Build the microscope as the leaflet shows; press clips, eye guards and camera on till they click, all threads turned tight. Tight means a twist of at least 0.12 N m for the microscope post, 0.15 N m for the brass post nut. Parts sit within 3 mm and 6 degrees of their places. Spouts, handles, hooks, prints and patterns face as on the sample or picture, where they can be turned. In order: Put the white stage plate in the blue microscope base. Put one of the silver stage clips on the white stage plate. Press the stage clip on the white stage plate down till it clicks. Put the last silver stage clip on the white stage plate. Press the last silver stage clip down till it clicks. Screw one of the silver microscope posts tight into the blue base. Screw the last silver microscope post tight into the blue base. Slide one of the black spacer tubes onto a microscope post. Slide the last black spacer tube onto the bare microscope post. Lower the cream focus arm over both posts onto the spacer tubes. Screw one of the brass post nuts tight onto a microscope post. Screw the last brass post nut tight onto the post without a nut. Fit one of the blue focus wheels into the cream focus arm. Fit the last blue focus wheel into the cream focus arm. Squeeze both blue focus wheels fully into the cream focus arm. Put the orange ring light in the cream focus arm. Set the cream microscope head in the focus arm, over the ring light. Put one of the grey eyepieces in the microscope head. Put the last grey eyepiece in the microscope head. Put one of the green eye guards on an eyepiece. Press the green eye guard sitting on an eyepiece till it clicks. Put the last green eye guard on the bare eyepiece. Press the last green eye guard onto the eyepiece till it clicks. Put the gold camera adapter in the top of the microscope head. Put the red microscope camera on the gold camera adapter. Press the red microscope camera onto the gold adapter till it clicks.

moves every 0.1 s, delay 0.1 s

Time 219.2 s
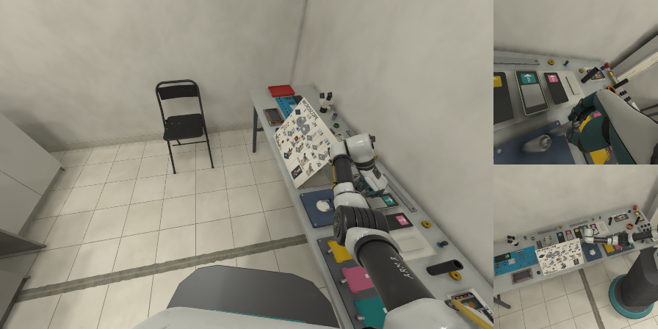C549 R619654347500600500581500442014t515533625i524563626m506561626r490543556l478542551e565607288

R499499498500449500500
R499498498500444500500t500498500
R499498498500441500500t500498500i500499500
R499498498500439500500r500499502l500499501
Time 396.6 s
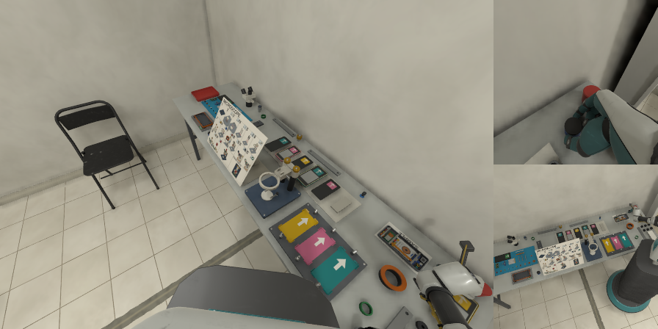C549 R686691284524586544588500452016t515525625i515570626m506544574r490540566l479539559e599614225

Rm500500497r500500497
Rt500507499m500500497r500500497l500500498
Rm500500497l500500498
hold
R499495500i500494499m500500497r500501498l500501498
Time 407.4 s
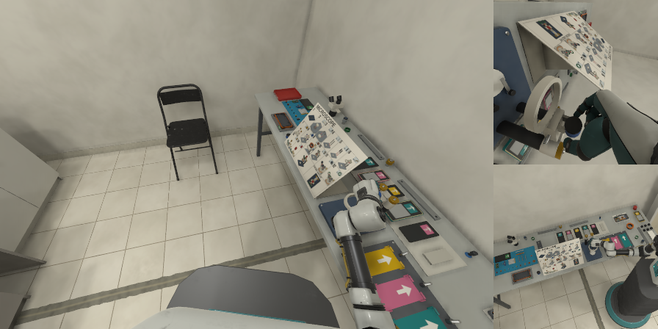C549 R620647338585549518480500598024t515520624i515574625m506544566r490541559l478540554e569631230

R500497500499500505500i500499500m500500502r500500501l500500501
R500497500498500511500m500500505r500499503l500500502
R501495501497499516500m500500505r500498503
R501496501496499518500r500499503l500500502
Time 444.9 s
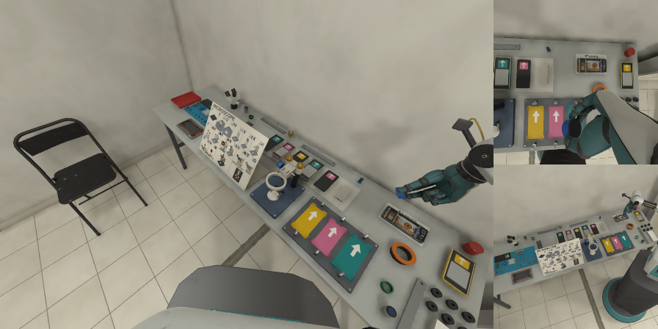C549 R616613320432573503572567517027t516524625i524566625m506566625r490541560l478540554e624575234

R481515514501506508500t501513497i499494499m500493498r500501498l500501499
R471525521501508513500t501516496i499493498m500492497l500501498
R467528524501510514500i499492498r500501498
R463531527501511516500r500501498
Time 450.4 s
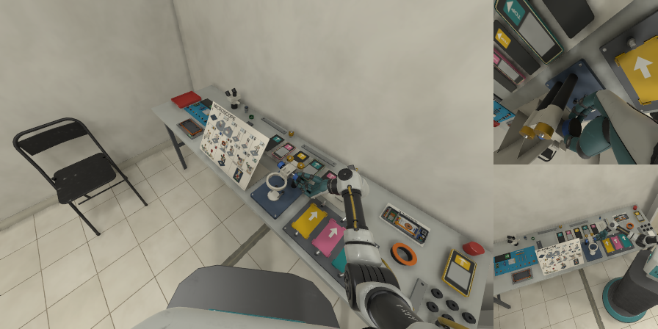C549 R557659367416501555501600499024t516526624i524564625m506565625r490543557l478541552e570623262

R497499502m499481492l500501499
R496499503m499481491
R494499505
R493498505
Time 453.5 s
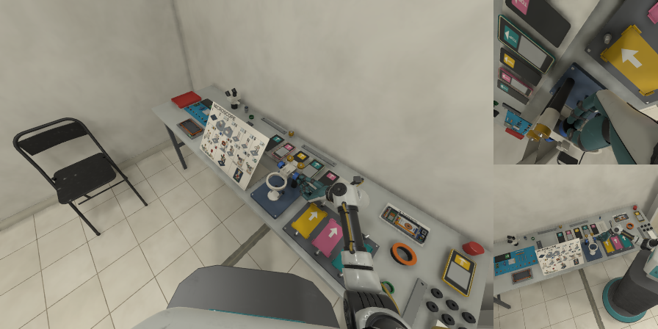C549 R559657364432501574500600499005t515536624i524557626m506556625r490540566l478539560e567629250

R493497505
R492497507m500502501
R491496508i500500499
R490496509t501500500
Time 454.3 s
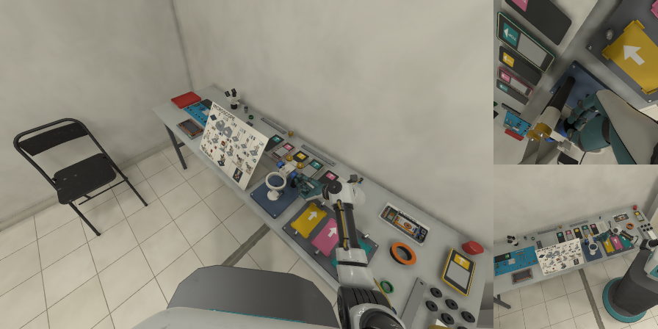C549 R556657366433501574501600499006t514536624i524557625m506557625r490540566l478539560e564629252

R489496510
R489496509m501503502
hold
Rt502500500m501504502
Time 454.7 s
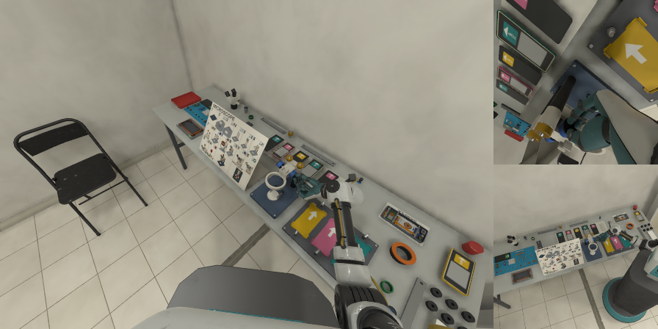C549 R555658367433502574501600498005t515536624i524556625m506556625r490540566l478539560e562629253

hold
Rt501501500i500502501
Rt501501500m500505502
R488495510i500503501
R487495511
Ri501504502
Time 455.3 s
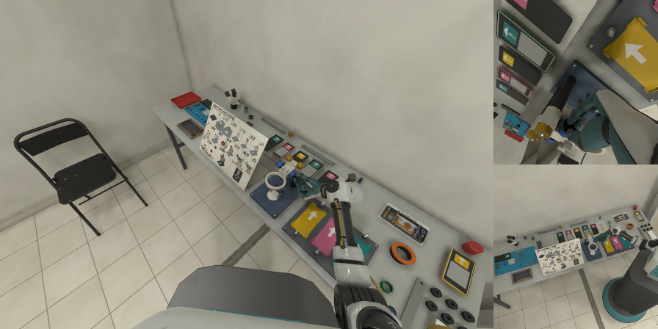C549 R555658367433502574501600498005t515536625i523556625m506556625r490540566l478539560e562629254

R487495511m500505503
hold
Rt501502500i501505502
Rm501506503
R486495512i501506502
R485495513
R484495514t501503499i501507502
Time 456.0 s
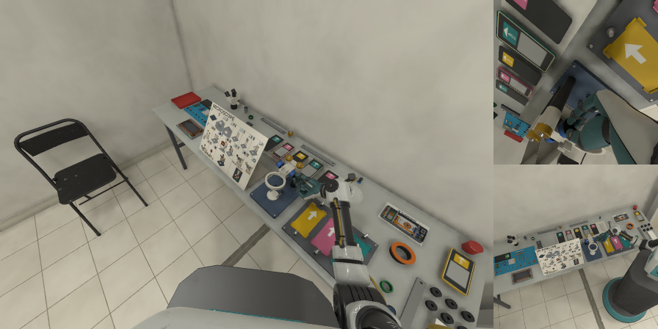C549 R554658367433502574501600498005t515535625i524555625m506557625r490540566l478539560e561629255

R483495515
R483494516i501508502
Rt500503499
Ri501509503m501507503
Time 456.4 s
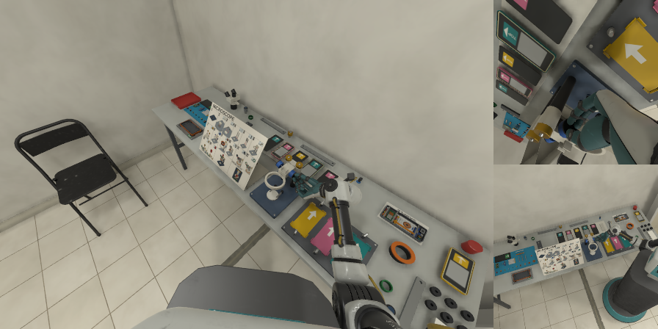C549 R554658368433503574502600498006t515535625i523555625m506557625r490540566l478539560e560629256

hold
Rt500504499
R484495514i501510503
R487495511t501504499i502510503
R492495507i502511503m500507503
R496496504t501504499
R500497501
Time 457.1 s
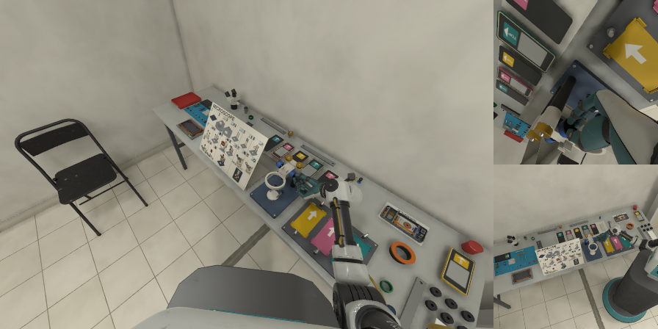C549 R555657367433502574501600498005t515537624i523557625m506558625r490540566l478539560e562629254

R502498498
R503499496t500499500i502509502
R503499497t499497501m500502501
Ri500496499m500498500
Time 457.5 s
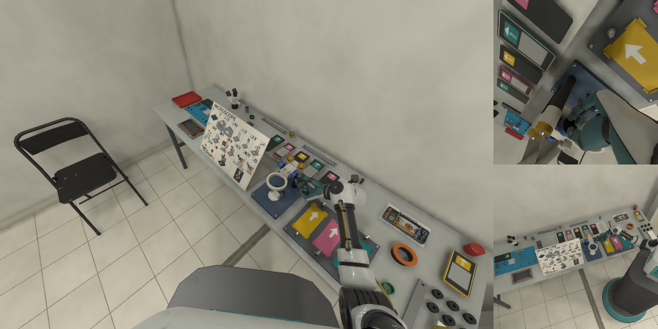C549 R557657365433501574500600499010t516539624i525565627m506563627r490540566l478539560e566629251

Ri499492498m500495498
Rm500495498
Ri499495499m500496498
R501499496
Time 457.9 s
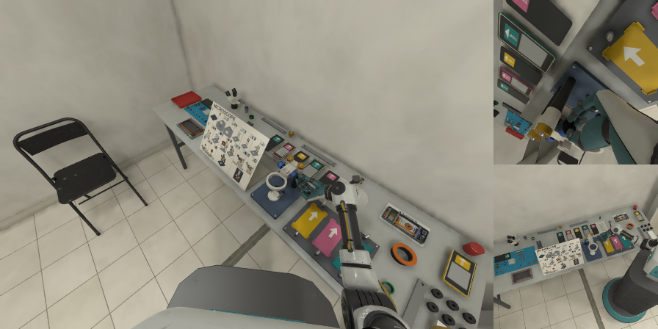C549 R558657365432500574500600500008t515536625i524559626m506559626r490540566l478539560e567629250

R506499491
R509498487
R509497487
R506498491
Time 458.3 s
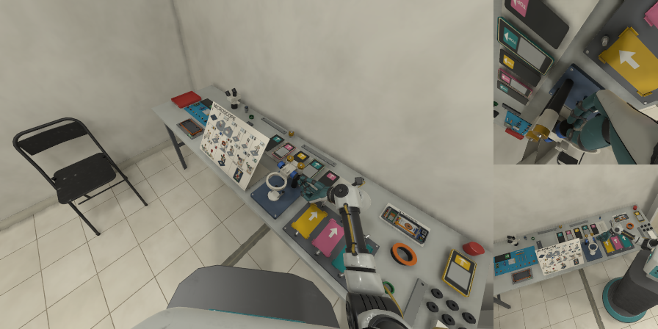C549 R561657361432500574500600499006t515536625i524557626m506557625r490540566l478539560e570629246

hold
R500498499
hold
hold
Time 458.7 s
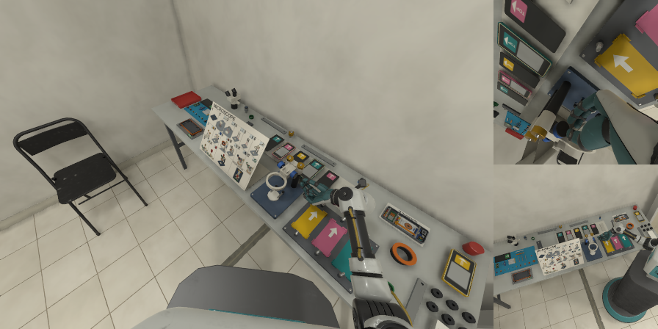C549 R562657360432500574500600500006t515536625i524557626m506557625r490540566l478539560e571628245

hold
hold
R499499500
hold
R499499500
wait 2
Rt500498500i500504500m500501500
Rt500482503i501523502m500513502r500499505l501500501
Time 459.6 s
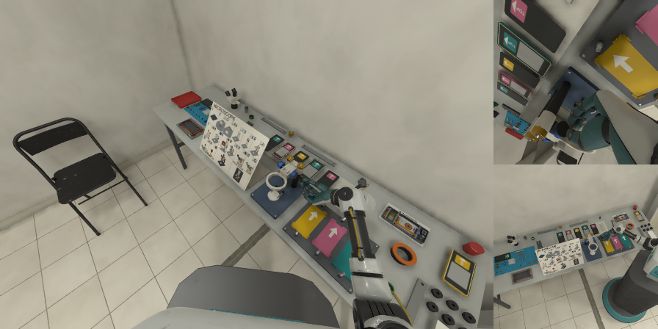C549 R562657360432500574500600500007t515536625i524558626m506557625r490540566l478539560e571628245

Rt499457499i502549495m500538500r498509529l501499514
Rt499440488i499559486m499556492r496544548l497520540
Rt500446481i498548482m498555484r496581536l492562539
Rt500465481i496528484r498577513l489584510
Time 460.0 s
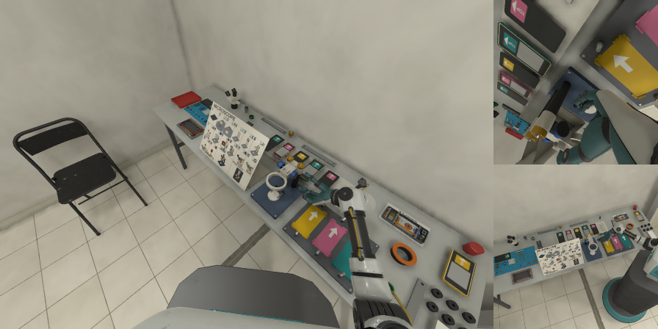C549 R562657360432500574500600500096t514479618i524617616m506611620r486578615l476557600e571628245

Rt501485488m498516490r502550491l491565486
Ri498505496m499508494r502519491l498531479
Rr501508494l501509490
R499490500t500508507i500489509m500489509r500490509l504495505
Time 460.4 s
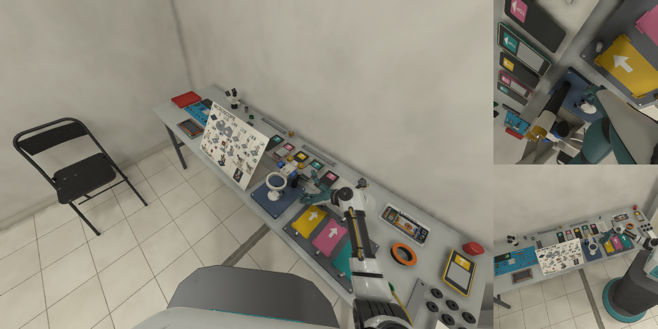C549 R562657360432500574500600500096t515464606i521630607m504628610r488628607l469622587e571628245

R499475500t500512510i500488510m500489510r500489509l503490510
R499459500i500488510m500488510r500488509l502490510
R499447500t500509506i500495504r500495503
R498442500502498499500t500504504i500498501m500498501
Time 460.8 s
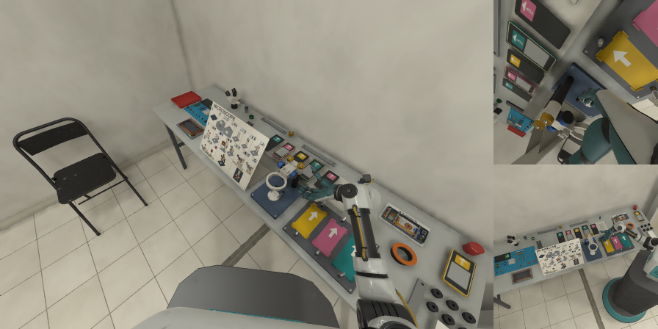C549 R562647360432500574500600499096t515475615i521618617m504617619r488617615l472614595e573628245

R498441501504496497500t500511504i499490503m500493501
R498453503506492495500t500496497i500498501m500499500
R498472505508489492500t500497497
R497489506510486491500t500499500i500504499m500502500
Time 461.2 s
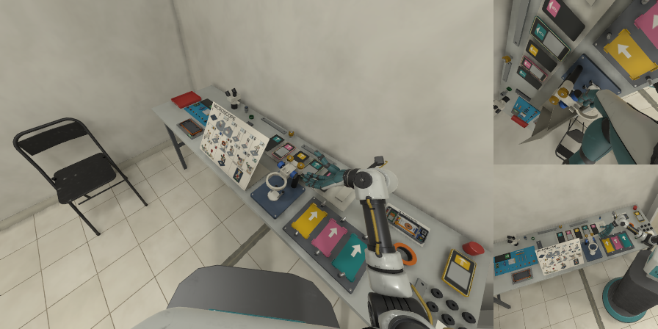C549 R562627361426500568506600506096t515478617i521614619m504614620r488616616l472613596e580624249

R496497506511485490500t501518506i500493502m500495501
R496498506512485490500t500499500i500501500m500501500
R496499506512485489500t500496498m500502499
R497498506511485490500t500491497
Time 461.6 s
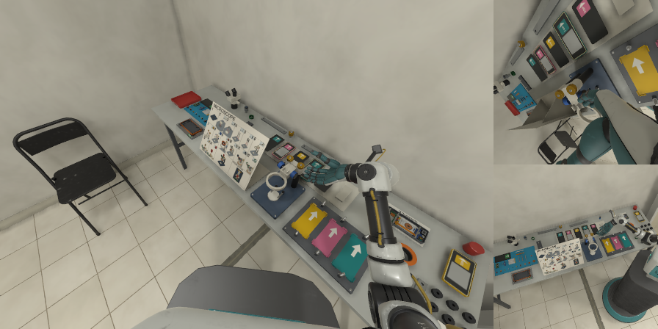C549 R560626363414502552516596524096t515481619i521614619m504614621r488616616l472613596e580623254

R496498506511485490500
R497497506511485490500
R496498506511485489500
R496497506511485489500
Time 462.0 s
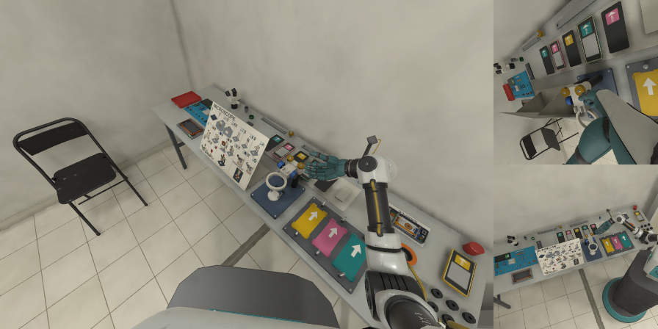C549 R559626364406507534522589541096t515478618i521615619m504616620r488616616l472613596e579621259

R495497506511485489500
R495497506511485490500
R496497506511485490500
R496497506511486490500
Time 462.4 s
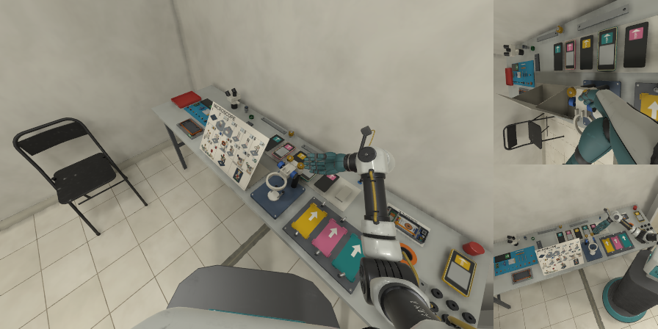C549 R557626366403517516523578558096t515478618i521615619m504616620r488616616l472613596e578619266

R495497505511486489500
R495497505511485489500
R495496505511485489500
R495497505511485490500
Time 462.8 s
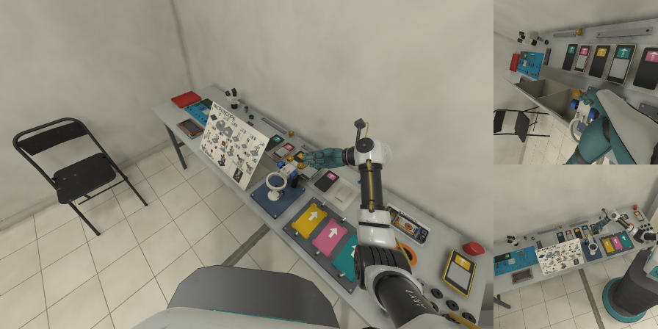C549 R556626368404529501520565573096t515478618i521615619m504616620r488616616l472613596e575616272

R494497505511485490500
R494496505511485490500
R495496505511485489500
R494497505511485490500
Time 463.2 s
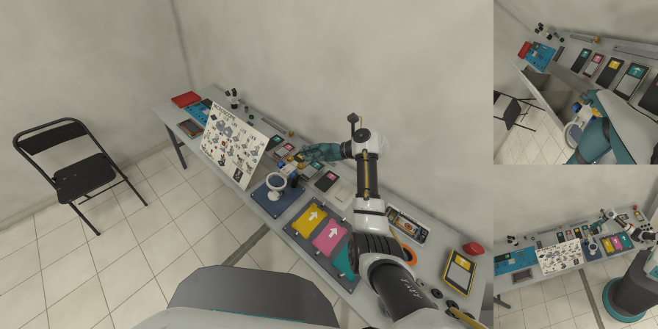C549 R555626370410542487512552585096t515478618i521615619m504616620r488616616l472613596e573613278

R494496505511485490500
R494496505511486490500
R494497504512486489500
R493497504512485489500
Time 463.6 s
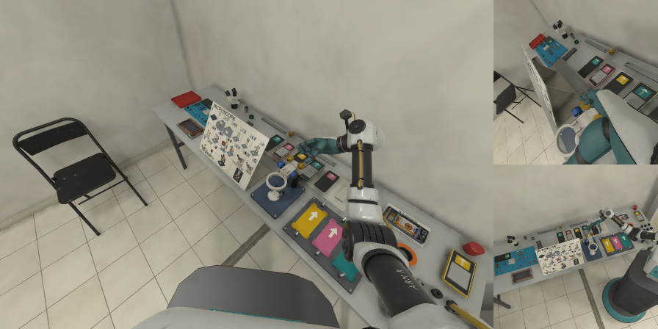C549 R553626371420556478501538593096t515478618i521615619m504616620r488616616l472613596e569609284

R493496504511485489500
R493496504511485490500
R494497504511485490500
R494497504511485490500
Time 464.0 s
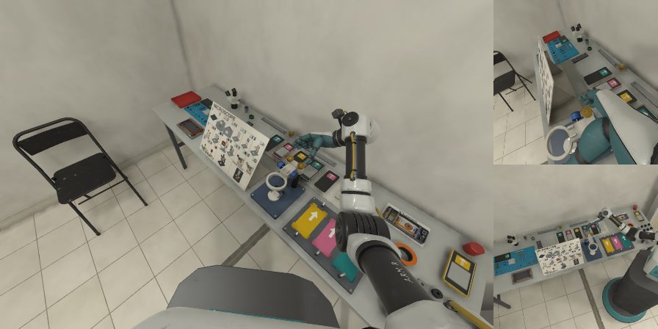C549 R552626373434570472486524596096t515478618i521615619m504616620r488616616l472613596e566606288

R493496504511485489500
R493496503511485489500
R493497503511485490500
R494497503511485490500
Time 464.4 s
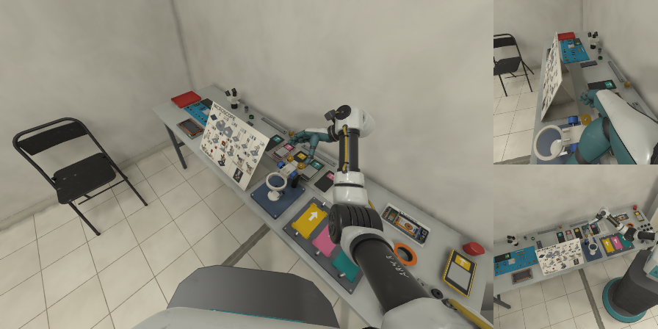C549 R550626375450582472469514594096t515478618i521615619m504616620r488616616l472613596e562604292

R493497503511485490500
R493497503511485489500
R493497503511486489500
R493497502511486490500
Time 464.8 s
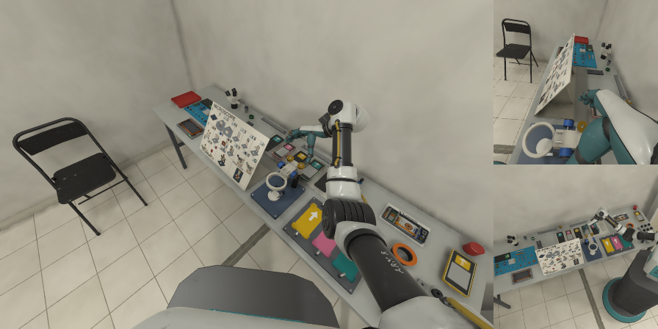C549 R549626376467591476452506588096t515478618i521615619m504616620r488616616l472613596e558602294

R493498502511485490500
R494504502511485490500
R494516502511486490500
R495530501508490493500
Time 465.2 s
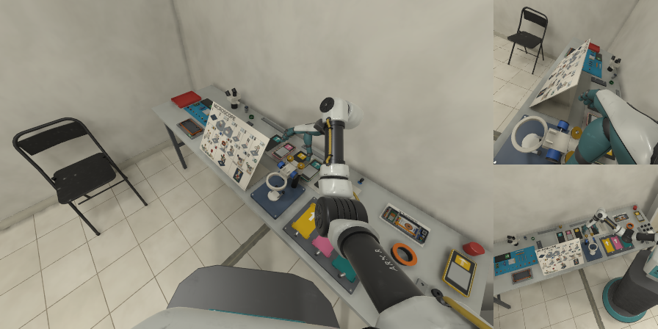C549 R548628378483598485437501577096t515478618i521615619m504616620r488616616l472613596e554602294

R496540500504494496500
R499540500
R499533499
R499521499
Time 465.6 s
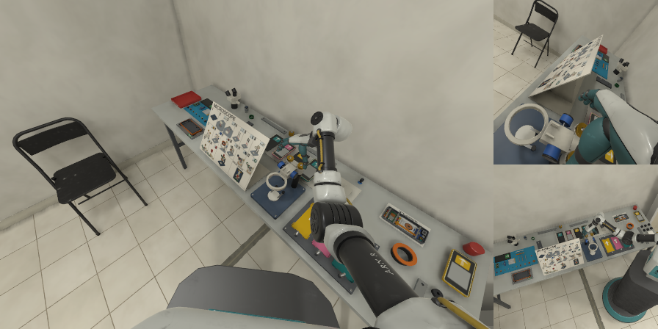C549 R547643378487598488432501574096t515478618i521615619m504616620r488616616l472613596e552605292

hold
hold
hold
hold
hold
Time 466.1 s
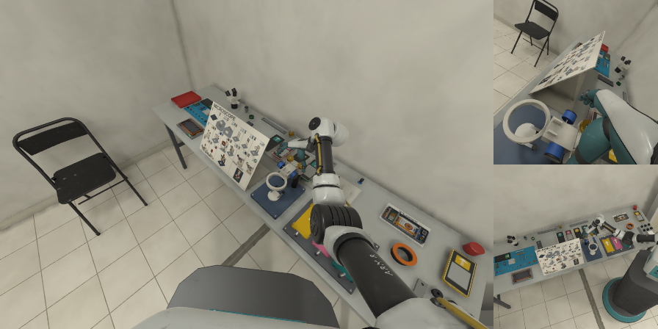C549 R547646378487598488433500574096t515478618i521615619m504616620r488616616l472613596e552606292

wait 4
R497505496
R495511495501501500500
R495516494
R496514496
R497514497
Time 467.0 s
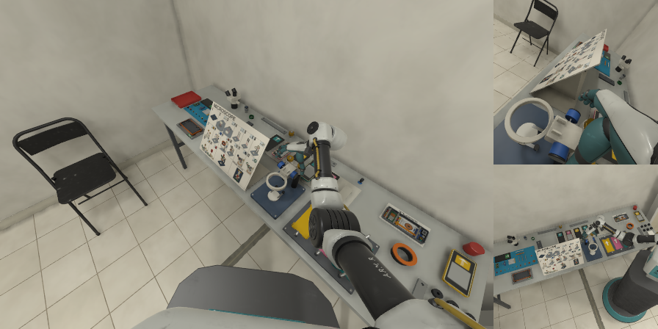C549 R546650377487599489433500574096t515478618i521615619m504616620r488616616l472613596e552608290

R497514497
R497514497
R497512497
R497507498
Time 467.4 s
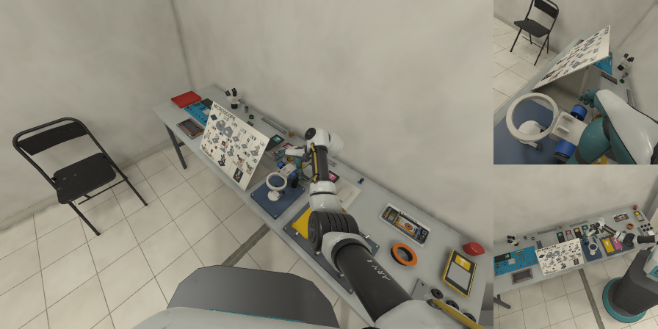C549 R545656376487599489433500574096t515478618i521615619m504616620r488616616l472613596e551609289

hold
hold
hold
Rt500513506i500487506m500489505r500489506l500490507
hold
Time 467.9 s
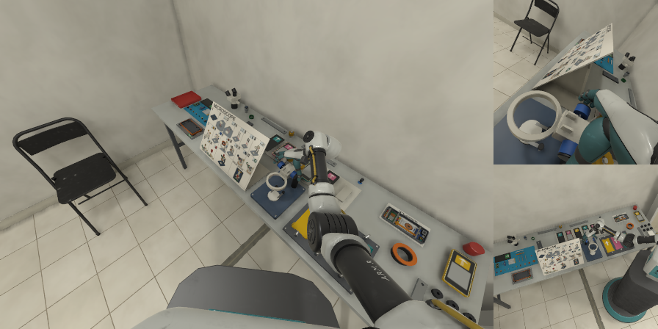C549 R545658376487599489433500574096t515479618i521615619m504615620r488616616l472613596e551609288

Rt500512505i500487505m500489504r500489504l500490506
Ri500495501m500491502r500489501l500494504
Rt500497498i500503499m500486501r500488500l500502499
Rt500503501i500502500m500498501r500498500l500505497
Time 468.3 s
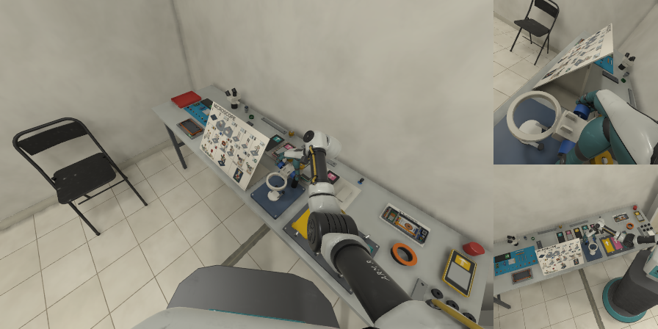C549 R545658376487599489433500574096t515488623i521604624m504603625r488603621l472602603e551609288

Rt500521504i499493502m500495501r500502500l501501499
Rt501542504i499480504m500489501r500502500l500497502
Rt502556498i499472503m500482500r500497501l500496502
Ri499476503m500481500r500494501l499496503
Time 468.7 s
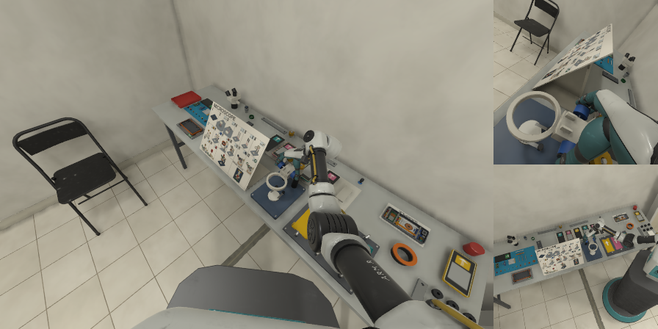C549 R545657376487599489433500574095t516492624i521602625m504602625r487601621l472605602e551609288

Rt502557495i499471503m499474497r501491501l500495503
Rr501492501l500497502
Rr501493500l501494503
Ri498478502m500482498r501495500l501491505
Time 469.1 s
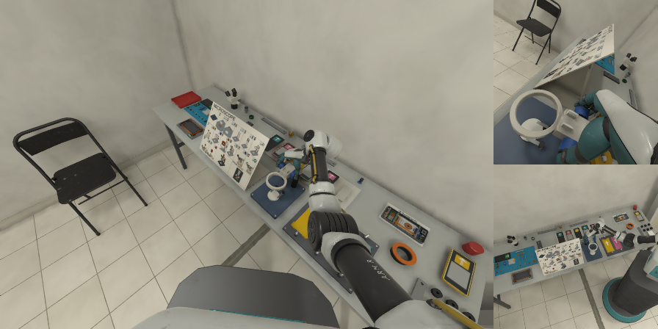C549 R545657376488599488432500573082t516498625i522595627m504595626r487595622l471607601e551609290

Rr500496500
Rr500495500l500494503
Rl501493504
Rt501554494m500485498r501498500
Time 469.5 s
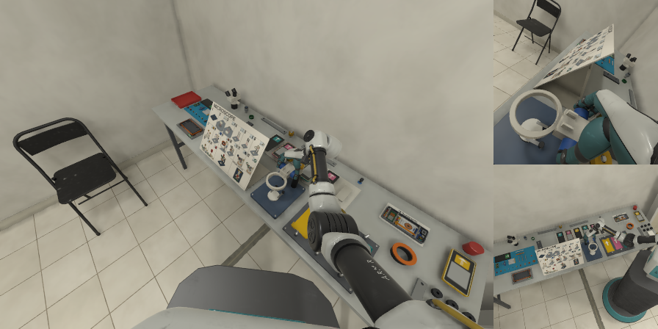C549 R545657376488599489432500573080t516498625i521593628m504593626r487591622l471605602e551609289

Rr501503499l501495503
Rt500554494l501491505
Ri499481501m501486498r501501500
Rt500554495m501486499r500496500
